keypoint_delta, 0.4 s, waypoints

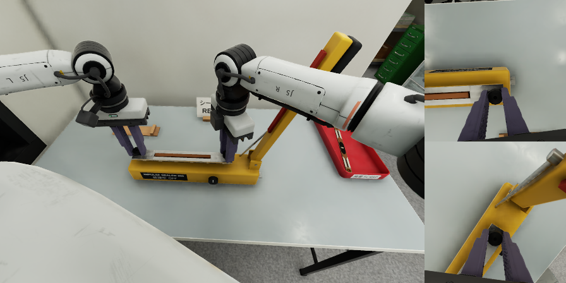R 43 413 321, 0 100 0, 38 0 -92, 24. L -220 414 334, 0 100 0, -100 0 -5, 24. Base. Head 29 48. Camera 522, 0 75 66, 100 0 0

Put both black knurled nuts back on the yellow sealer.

R500501498542500509458501495 L500502500506500542494500458 E500500
